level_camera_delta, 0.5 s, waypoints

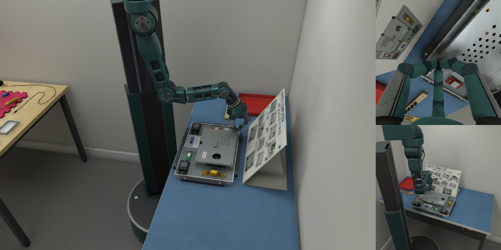R 202 965 1189, 0 100 1, -100 0 7, 8, tips 0 -11 151, 10 6 152, -11 7 151. Base. Camera 1043, -3 62 79, 100 5 0

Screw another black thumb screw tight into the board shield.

R500498500500500500492t500506497i495496498m505494497
